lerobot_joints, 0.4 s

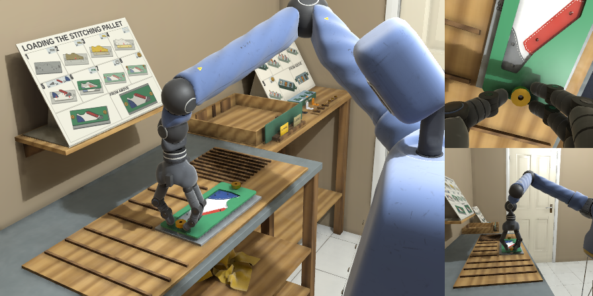R joints 123 30 -121 114 -66 21 -23, 699 -128 59, 0 0 -100, -98 -22 0, 32, tips 0 -28 177, 15 26 178, -15 27 178. Torso joints 477. Base. Camera -132 906 826, 51 -77 -39, -84 -54 -3
{"j1.pos": 123.1, "j2.pos": 30.0, "j3.pos": -121.3, "j4.pos": 113.6, "j5.pos": -66.4, "j6.pos": 20.7, "j7.pos": -22.6, "grip.pos": 21, "thumb_x.pos": 0.0, "thumb_y.pos": -27.8, "thumb_z.pos": 176.5, "index_x.pos": 15.2, "index_y.pos": 26.3, "index_z.pos": 177.8, "middle_x.pos": -15.2, "middle_y.pos": 26.5, "middle_z.pos": 177.6, "t1.pos": 476.8, "forward.pos": 0.0, "left.pos": 0.0, "turn_left.pos": 0.0}

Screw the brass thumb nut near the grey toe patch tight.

{"j1.pos": 125.9, "j2.pos": 28.3, "j3.pos": -125.2, "j4.pos": 113.9, "j5.pos": -62.6, "j6.pos": 22.1, "j7.pos": -67.2, "grip.pos": 21, "thumb_x.pos": 0.0, "thumb_y.pos": -28.1, "thumb_z.pos": 176.6, "index_x.pos": 15.2, "index_y.pos": 25.6, "index_z.pos": 177.8, "middle_x.pos": -15.2, "middle_y.pos": 26.6, "middle_z.pos": 177.5, "t1.pos": 476.0, "forward.pos": 0.0, "left.pos": 0.0, "turn_left.pos": 0.0}
